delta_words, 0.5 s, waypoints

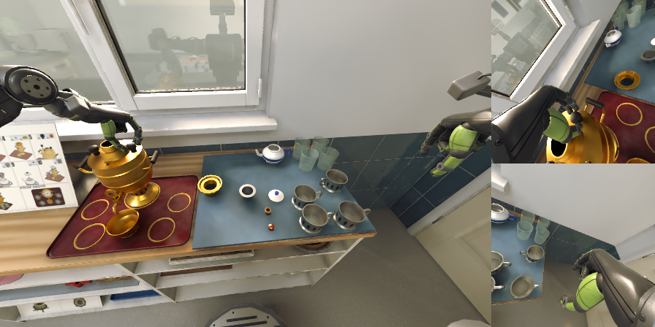R 407 241 278, 1 100 -1, 39 0 92, 38, tips 15 10 124, 15 84 125, 6 43 74, -10 40 66, -22 39 60. L -351 299 416, -1 100 -1, -45 -1 -89, 24, tips 16 -28 124, 24 -66 125, 6 -67 125, -10 -41 57, -22 -41 52. Base. Head -6 42. Camera 544, 0 67 74, 100 0 0

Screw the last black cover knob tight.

R near 1 tipaway 0 open 1t500500500i500500500m500500500r500500500l500500500 L right 2 up 1 ccw 54 open 3t500502500i500499500m500500500r500501508l501501505 B500500500
